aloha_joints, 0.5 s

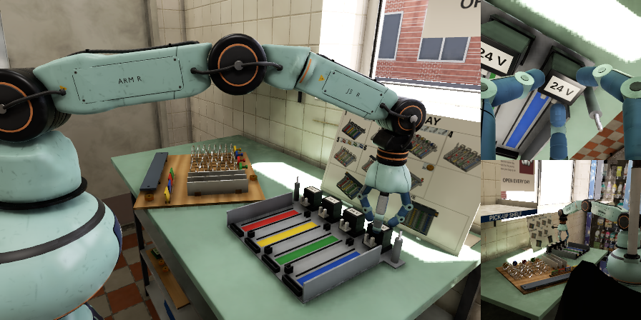R joints 28 71 38 1 67 66, 611 -331 70, -1 -2 -100, -6 -100 2, 40, tips 0 -27 145, 25 12 145, -27 12 145. Torso joints 313. Base. Camera 8 -653 451, 52 78 -35, 83 -56 0
[0.482, 1.235, 0.662, 0.022, 1.172, 1.146, 0.28, 0.000, -0.027, 0.145, 0.025, 0.012, 0.145, -0.027, 0.012, 0.145, 0.313, 0.000, 0.000, 0.000]

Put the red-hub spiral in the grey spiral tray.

[0.452, 1.109, 0.853, 0.024, 1.106, 1.106, 0.92, 0.000, -0.076, 0.147, 0.067, 0.039, 0.147, -0.067, 0.039, 0.147, 0.313, 0.000, 0.000, 0.000]
